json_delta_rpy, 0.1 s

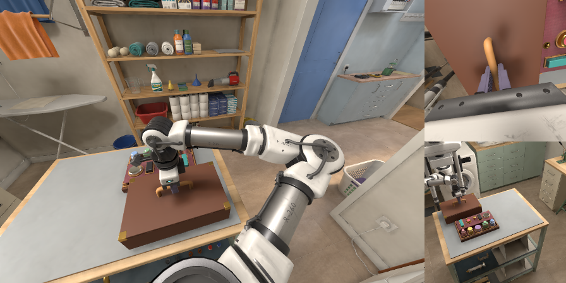R 557 30 147, 0 0 -100, 100 3 0, 13. Base. Camera 254 -22 569, 75 -20 -62, -26 -97 0

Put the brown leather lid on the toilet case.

{"arm": {"position": {"x": 7.7, "y": 1.7, "z": 22.1}, "rotation": {"roll": 0.0, "pitch": 0.1, "yaw": -0.2}, "grip": 0.00}}
